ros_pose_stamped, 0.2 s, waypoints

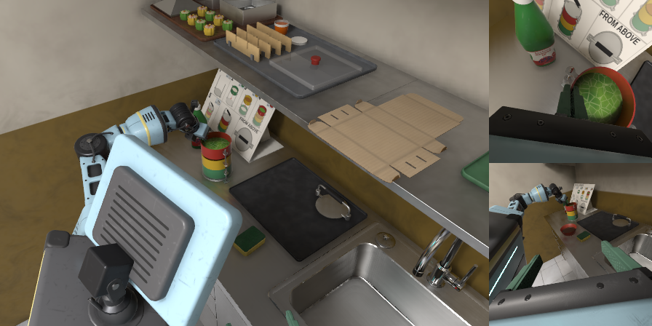R 360 -64 319, 2 95 -32, 100 -1 3, 110. L 356 795 150, 36 45 -82, 78 -63 1, 3. Base. Camera 249 -407 1037, 17 74 -65, 98 -22 0
right_pose: {position: {x: 0.3599, y: -0.0640, z: 0.3188}, orientation: {x: -0.571, y: -0.577, z: -0.423, w: 0.403}}
right_gripper: {position: 0.1100}
left_pose: {position: {x: 0.3560, y: 0.7947, z: 0.1504}, orientation: {x: -0.859, y: -0.413, z: -0.273, w: 0.128}}
left_gripper: {position: 0.0034}
base: {forward: 0.0000, left: 0.0000, turn_left: 0.000}

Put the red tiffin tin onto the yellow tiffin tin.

right_pose: {position: {x: 0.3598, y: -0.0643, z: 0.3188}, orientation: {x: -0.571, y: -0.577, z: -0.423, w: 0.403}}
left_pose: {position: {x: 0.3557, y: 0.7938, z: 0.1434}, orientation: {x: -0.859, y: -0.414, z: -0.274, w: 0.126}}
left_gripper: {position: 0.0000}
base: {forward: -0.0002, left: 0.0001, turn_left: 0.000}
